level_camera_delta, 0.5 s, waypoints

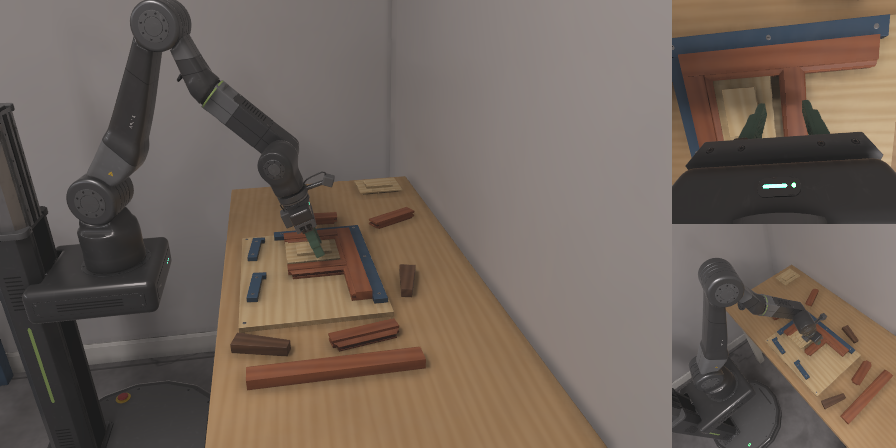R -62 582 1121, 34 94 5, 14 0 -99, 51. Base. Camera 655, -1 43 91, 100 3 0

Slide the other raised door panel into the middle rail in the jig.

R551484687500500497532 B500500500
